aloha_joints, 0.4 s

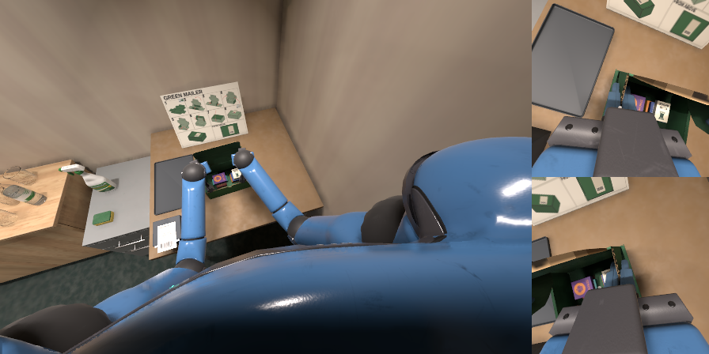R joints -22 12 95 -16 -72 30, 615 -63 161, 62 -4 -78, -12 -99 -4, 6. L joints -13 8 101 -12 -72 23, 610 140 162, 62 6 -78, 15 -99 4, 6. Torso joints 761. Base. Camera 95 -20 869, 47 -15 -87, -30 -95 0
[-0.226, 0.139, 1.756, -0.215, -1.250, 0.396, 0.07, -0.387, 0.212, 1.660, -0.287, -1.262, 0.520, 0.07, 0.761, 0.000, 0.000, 0.000]

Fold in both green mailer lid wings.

[-0.279, -0.088, 1.719, -0.501, -0.678, 0.671, 0.00, -0.463, -0.008, 1.638, -0.646, -0.761, 0.858, 0.00, 0.761, 0.000, 0.000, 0.000]
